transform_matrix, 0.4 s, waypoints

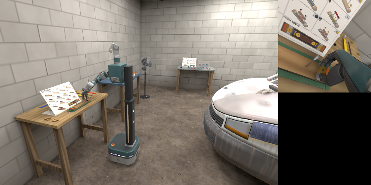R 453 158 49, -1 1 -100, 99 -16 -2, 19, tips 14 29 124, 24 63 126, 7 64 125, -10 40 60, -21 39 54. Base. Camera -758 1650 768, 29 -90 -33, -95 -31 0
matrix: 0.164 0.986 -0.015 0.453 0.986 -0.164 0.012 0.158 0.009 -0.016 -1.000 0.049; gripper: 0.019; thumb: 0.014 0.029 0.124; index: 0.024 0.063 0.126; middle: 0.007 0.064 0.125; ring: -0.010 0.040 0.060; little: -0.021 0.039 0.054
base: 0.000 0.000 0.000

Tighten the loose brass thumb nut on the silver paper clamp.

matrix: 0.826 0.563 -0.014 0.452 0.563 -0.826 0.001 0.161 -0.011 -0.008 -1.000 0.048; gripper: 0.004; thumb: 0.018 0.050 0.117; index: 0.022 0.052 0.122; middle: 0.005 0.054 0.121; ring: -0.010 0.041 0.057; little: -0.021 0.040 0.052
